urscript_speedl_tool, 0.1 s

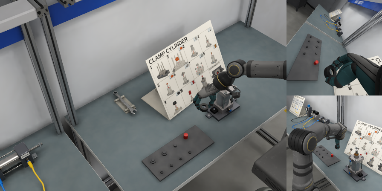R 215 1066 945, -1 100 0, -100 -1 -4, 27, tips 13 20 104, 20 61 105, 4 58 105. Base. Camera 1220, -2 72 69, 100 3 0

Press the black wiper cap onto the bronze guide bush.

speedl(in_tool([-0.155, -0.116, -0.122, -0.01, -0.01, 0.47]), a=5)
rq_move(218)
set_thumb([0.003, -0.005, 0.009])
set_index([0.000, 0.000, 0.000])
set_middle([0.000, 0.000, 0.000])
set_base([0.000, 0.000, 0.00])
